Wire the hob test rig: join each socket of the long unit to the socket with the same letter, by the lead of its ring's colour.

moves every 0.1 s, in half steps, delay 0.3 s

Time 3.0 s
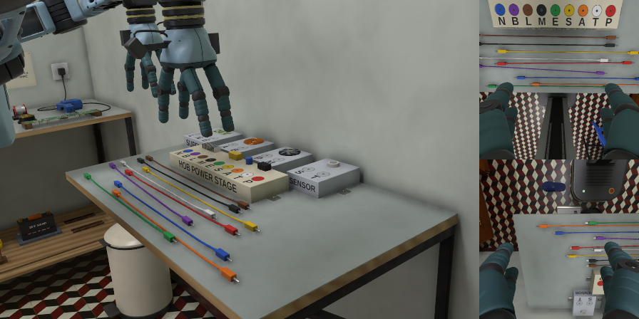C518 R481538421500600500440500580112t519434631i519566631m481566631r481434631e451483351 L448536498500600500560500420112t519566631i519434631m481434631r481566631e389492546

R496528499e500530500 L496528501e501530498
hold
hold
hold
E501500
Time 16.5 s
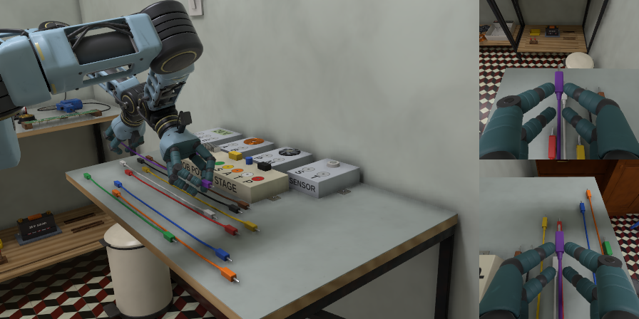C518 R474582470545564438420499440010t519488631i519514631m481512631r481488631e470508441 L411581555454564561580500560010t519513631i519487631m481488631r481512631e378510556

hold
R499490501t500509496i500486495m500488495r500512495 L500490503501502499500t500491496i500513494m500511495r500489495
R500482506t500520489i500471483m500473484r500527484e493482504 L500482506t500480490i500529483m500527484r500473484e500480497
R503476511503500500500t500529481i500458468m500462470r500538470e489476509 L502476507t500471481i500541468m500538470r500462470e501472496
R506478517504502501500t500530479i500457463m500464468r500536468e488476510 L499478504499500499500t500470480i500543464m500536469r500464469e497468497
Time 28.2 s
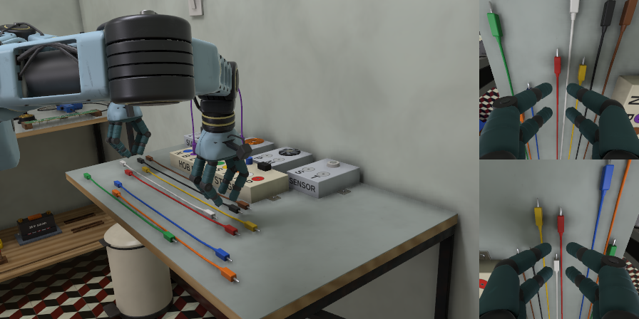C518 R485584455494600508421500439018t518483631i519517631m481516631r481483631e476511377 L422583538505600492579501561017t518517631i519484631m481483631r481517631e347510566

hold
R499500499
hold
hold
hold
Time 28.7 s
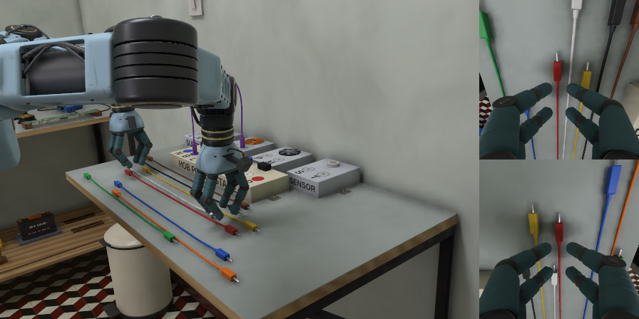C518 R485589454496600505421500439018t518483631i519517631m481516631r481483631e477512378 L422588538504600494579500561018t518517631i519484631m481483631r481517631e351511566

hold
L497500500
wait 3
R497514500500498500500 L494514497
R496526499t500505500i500496500m500496500r500504500 L493528496t500495500i500504500m500504500r500495500
R496534499 L491534495
R497530500i500496500m500496500r500504500 L493532496m500504500r500496500
R497524500i500499500 L496526499m500501500
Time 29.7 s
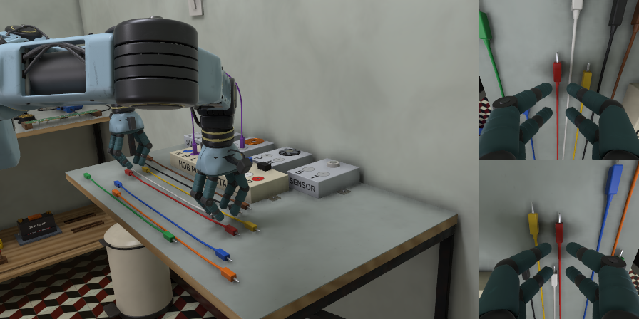C518 R485591454496600505421500439016t518484631i519516631m481516631r481484631e477513379 L421590538504600494579500561016t518516631i519484631m481484631r481516631e351511566

R497516500m500500501r500501500 L496520499i500499500
R499510499i500499500m500499500 Li500501500m500501500
L497506500
Ri500498500
Rt501501500 Li500502500
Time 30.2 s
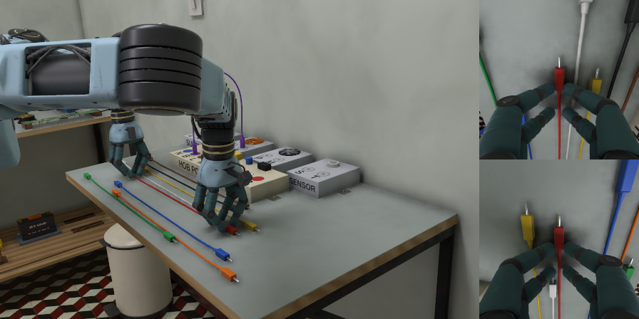C518 R485596454496600505421500438010t518488631i519514631m481513631r481488631e478515380 L421596537504600494579500561010t518513631i519486631m481487631r481512631e351514566

R499502499501500501500i500498500 Lt501499500
hold
Ri500497500 Li500502500
hold
R499494499497500497500 L499494499504500501500i500503500
R499480499493500493500t500501499 L501480499509500505500
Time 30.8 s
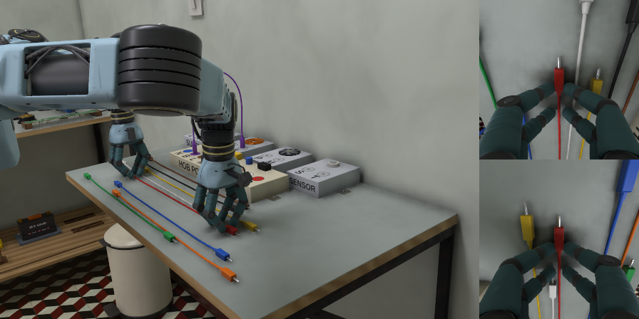C518 R485596454496600506421500438009t519488631i519513631m481512631r481488631e478515380 L420596537504600495579500561009t519512631i519487631m481488631r481512631e351514566

R499468501485500489500 L503466497516500512500
R497458500478500482500i500497499 L504458496523500516500t500498499
R497458500472500480500 L505458494528500520500
R499462499468500476500e512466563 L505462494533500523500
R501466499465500473500t500502500e512468572 L508466494535500527500e584466469
R503470500464500472500 L508472494536500528500i500503498
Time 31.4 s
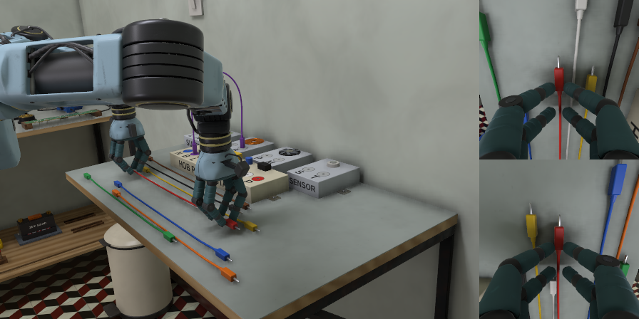C518 R485591454503600497421500438009t519487631i519513632m481512631r481488631e479512384 L421591537497600504579500561009t519513631i519488632m481488631r481512631e358510564

R503476497464502472500 L510476493536500528500
R504482496464502472500i500497498 L510482493538500527500t499498499
R504484496464502472500t500502499 L508484494538502527500
R504488496461500472500 L510488495538502527500
R504490496464500472500 L510492495536502528500t500498500
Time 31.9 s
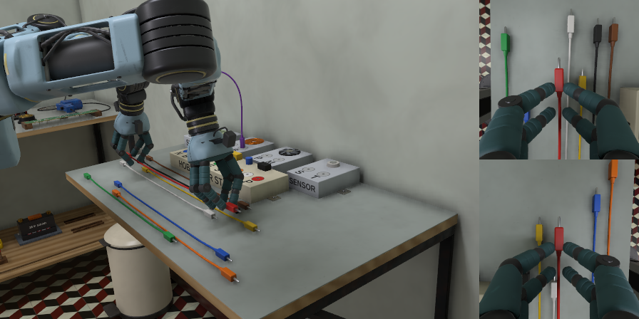C518 R486584453522593472421500439009t519487631i519512632m481512631r481488631e481506399 L423584537478593529579500561009t519512631i519488631m481488631r481512631e376504557

R504494496464500472500t500502499 L510494495535500527500
R505496494469502474500 L507498496532500524500
R505500494472502477500 L504498496528500520500
R503500494478502482500i500496499 L503500497523502516500
R501500496483500486500 L503500497519502512500i500504498
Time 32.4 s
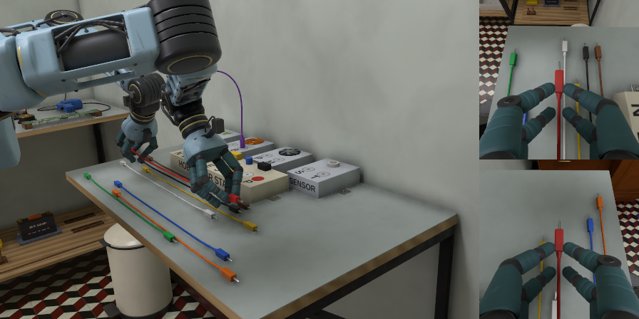C518 R488582452539576449421500439009t519488631i519512631m481512631r481488631e480506415 L425582536461576552580500560009t518512631i519487631m481488631r481512631e391506545

R500500497488500492500 L501500499512502508500
Rt500503500 Li500504499
Lt501497499
hold
hold
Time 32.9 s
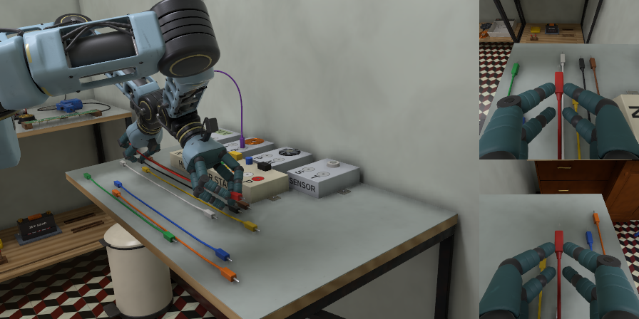C518 R489582451546564438420500440009t519488631i519512631m481512631r481488631e479507421 L426582536454563562580500560009t518512631i519488631m481488631r481512631e397508539

hold
Rt500502499
hold
hold
hold
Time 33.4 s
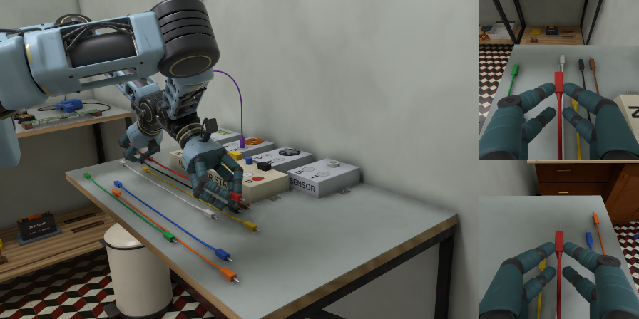C518 R489582451546563438420500440008t519488632i519513631m481512631r481488631e479507421 L426582536454563562580500560009t519512631i519488631m481488631r481512631e397508539

Rt500502499
Lt499497498
Rt500502498
Ri500495498
Ri500495499 Lt500498499i500505498
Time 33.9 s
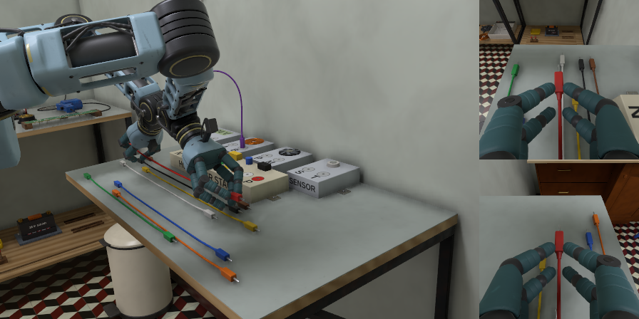C518 R489582451546563438420500440009t519488631i519512631m481512631r481488631e479507421 L426582536454563562580500560009t519512631i519487631m481488631r481512631e397508539

hold
Ri500495499m500496499r500504499 Lt501500500i500504499m500503500r500497500
R501492499499500499500t500511496i500482491m500482492r500518492 L500492500t500501500i500501500m500504500r500495500e505490491
R506482500t500522489i500467478m500467479r500533479 L504484498e505482488
R508478500t500531479i500457462m500461465r500539465 L511478500m500504500r500495500e507476484
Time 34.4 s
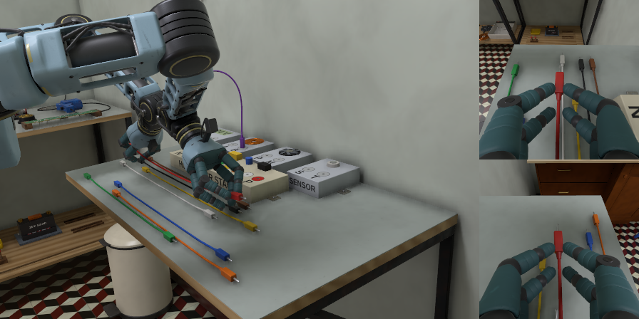C518 R489582451546563438420500440008t519487630i519512631m481511631r481488631e479507421 L426582536454563562580500560009t518512631i519488631m481488631r481512631e397508539

R507478498503502500500t500530480r500537467 L517478499499498499500t500501500m500504500r500495500e507478484
R503482497507504504500t500530480i500457463m500463467r500537467 L524480501491498495500m500504500
R499484499514508508500t500529481 L530486500487498491500t500491496i500516493m500513493r500486493
R496486499520512513500 L535486503480498484500t500478489i500533480m500530479r500469478
R494486500528516517500 L537488504474498481500t500468480i500543464m500541462r500459461
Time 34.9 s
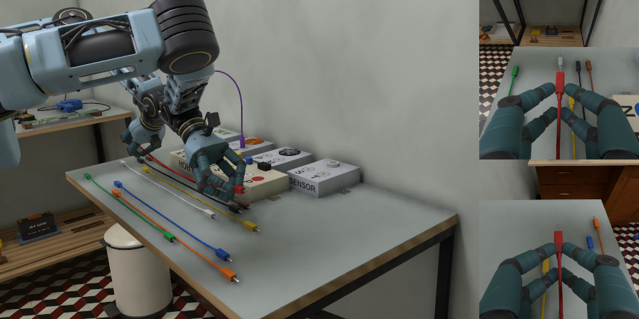C518 R491579451546564438420500440004t519490629i519510630m481504628r481495628e479506420 L428579536454563562580500560011t518514631i519488631m481492631r481506631e397504537

R494488497533518520500e506488440 L538488503468498476500t500469480i500543463m500541462r500459460
R494488497536518523500 L538490503467496474500r500460461
R496488496539520523500 L540488504465496473500
R496486496540520521500 L543488504465496470500t500471481
R498486496540520518500 L547486503465494470500
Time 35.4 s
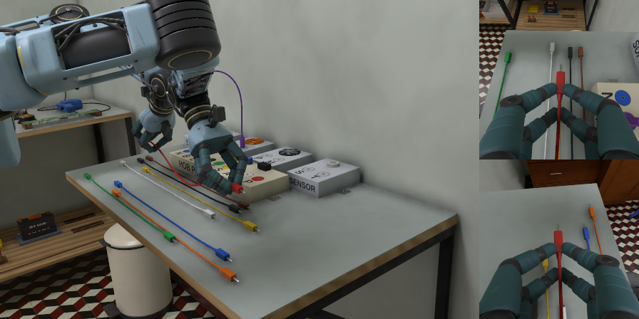C518 R490577451532578447414501449004t519490629i519510630m481504628r481495628e480504411 L436576536462578549579501561005t518511629i519491630m481495630r481504630e395502540

R499484499540522518500 L552486500466492469500
R501484501539524514500 L559484495469490469500e485520519
R502484504539528511500 L566484491471486470500
R502484507537532507500 L570484483472484471500
R502486510536534506500 L571486479474480473500
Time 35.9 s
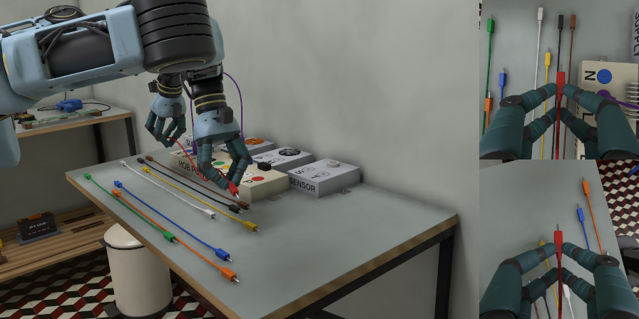C518 R489574451513594469407500462004t519490629i519510630m481504628r481495628e480504395 L447574536478594525576500565005t518511629i519491630m481495630r481504630e389502546

R502486513534536504500 L571486473476478473500
R502486513533536503500 L570486472478476474500
R502486515533538503500 L570486472478476474500
R501486517531538502500 L570488472479474475500
R501486520531538502500 L568488473481472474500
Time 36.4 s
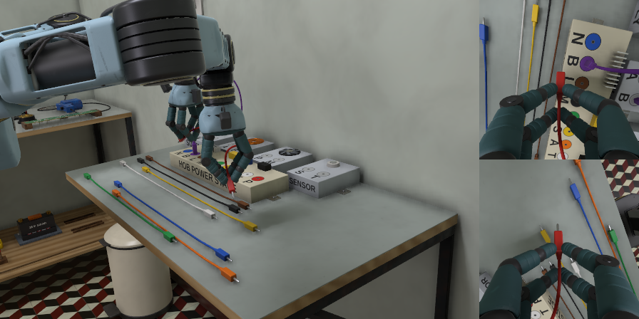C518 R490571454503600496401503488004t519490629i519510630m481504628r481495628e477507381 L464571531497600503566499576005t518511629i519491630m481495630r481504630e391507545

R499486521531538499500 L568488476482470475500
R498488523532538497500 L566488479483468474500
R498490526532536497500 L565490484485466472500
R498490528532534495500 L561492494488464469500
R497492533531528493500 L554494504492462468500
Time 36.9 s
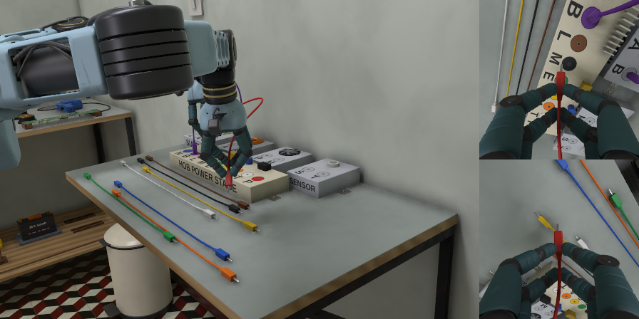C518 R491569458504599515401502514004t519490629i519510630m481504628r481495628e475508375 L478569526514599491551501586005t518511629i519491630m481495630r481504630e394509542

R498496537529524492500e496500493 L544498511495460470500
R502500542525520491500 L533500514496458472500
R506502546522518491500 L527502515499456475500t501471482i500543462
R509502549521516489500 L523504513501456476500
R512506552519514491500 L522506515501456476500
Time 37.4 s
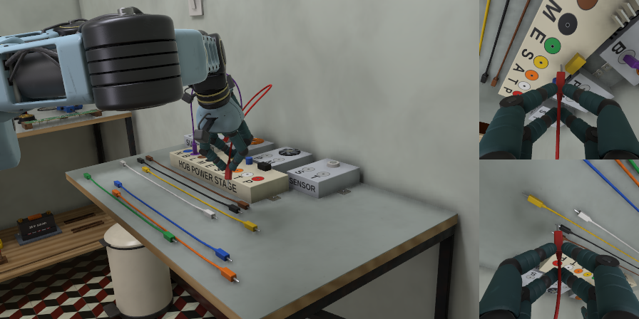C518 R491568466515592536407500537004t519490629i519510630m481504628r481495628e473510370 L492568526539592492523499597005t518511629i519491630m481495630r481504630e395511542

R515506555518512489500 L520508513499456477500
R518510557518512489500 L522508515499456477500
R521510563519512488500 L523510516499456477500
R522512561521512489500i500457462 L528512517501462476500
R523512560522510488500 L533512517501466476500
